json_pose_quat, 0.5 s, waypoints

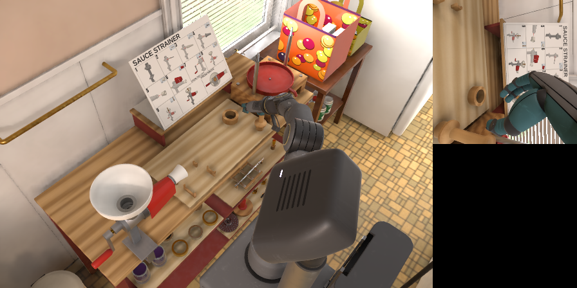R 444 -409 192, 25 -48 -84, 90 43 3, 42, tips 12 12 104, 18 66 105, 4 67 106. Base. Camera -102 424 1220, 42 -47 -78, -74 -67 1
{"arm": {"position": [0.444, -0.409, 0.192], "rotation": [0.246, 0.517, 0.808, -0.140], "gripper": 0.042, "thumb": [0.012, 0.012, 0.104], "index": [0.018, 0.066, 0.105], "middle": [0.004, 0.067, 0.106]}, "base": [0.000, 0.000, 0.000]}

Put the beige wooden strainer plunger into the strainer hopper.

{"arm": {"position": [0.462, -0.494, 0.113], "rotation": [0.259, 0.541, 0.780, -0.179], "thumb": [0.013, 0.012, 0.104]}}
